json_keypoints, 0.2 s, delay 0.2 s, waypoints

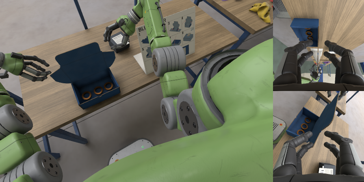R 608 -170 1067, 8 77 -64, 84 29 45, 32, tips 18 -24 146, 18 24 147, -18 24 147, -18 -24 147. L 627 173 1033, -2 -58 -82, 100 -1 -1, 31, tips 18 24 147, 18 -23 146, -18 -24 147, -18 24 147. Base. Camera 91 -31 1550, 40 -22 -89, -48 -88 0
{"right": {"points": [598.9, -261.7, 1143.9, 586.3, -177.3, 1055.7, 629.9, -162.3, 1078.9], "thumb": [18.4, -23.7, 146.4], "index": [18.4, 23.9, 146.9], "middle": [-18.4, 23.9, 146.7], "ring": [-18.4, -23.7, 146.8]}, "left": {"points": [629.1, 241.7, 1131.5, 652.5, 172.4, 1033.0, 601.4, 173.1, 1033.7], "thumb": [18.2, 23.8, 146.7], "index": [18.4, -23.3, 146.5], "middle": [-18.4, -23.5, 146.7], "ring": [-18.4, 23.8, 146.6]}, "base": [0.0, 0.0, 0.000]}

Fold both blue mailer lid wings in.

{"right": {"points": [623.7, -263.1, 1112.9, 598.7, -147.0, 1081.9, 650.7, -147.8, 1080.5], "thumb": [18.4, -23.8, 146.4], "index": [18.4, 24.2, 146.9], "middle": [-18.4, 23.5, 146.8], "ring": [-18.4, -22.7, 146.4]}, "left": {"points": [630.0, 242.3, 1130.9, 653.0, 172.8, 1032.4, 601.7, 173.0, 1033.6], "thumb": [18.2, 23.7, 146.6], "index": [18.4, -24.6, 146.5], "middle": [-18.4, -24.1, 146.9], "ring": [-18.4, 24.3, 146.4]}, "base": [0.7, 0.1, 0.000]}
